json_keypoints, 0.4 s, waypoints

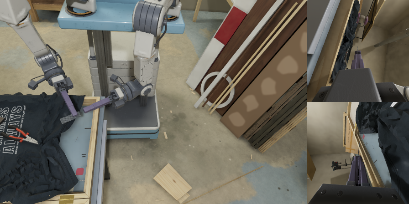R 729 -174 91, 81 47 -34, -29 -17 -94, 0. L 711 -133 89, 50 -86 0, 30 17 94, 0. Camera 1173 7 702, -63 13 -77, 9 99 10
{"right": {"points": [631.1, -230.9, 132.1, 731.5, -172.4, 100.7, 725.6, -175.8, 81.8]}, "left": {"points": [650.8, -28.9, 89.7, 714.1, -130.9, 98.8, 708.1, -134.4, 80.1]}}

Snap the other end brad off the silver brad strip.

{"right": {"points": [630.8, -230.4, 132.5, 731.3, -172.2, 100.9, 725.4, -175.6, 82.1]}, "left": {"points": [650.2, -26.9, 89.2, 713.2, -129.0, 98.6, 707.2, -132.5, 79.8]}}
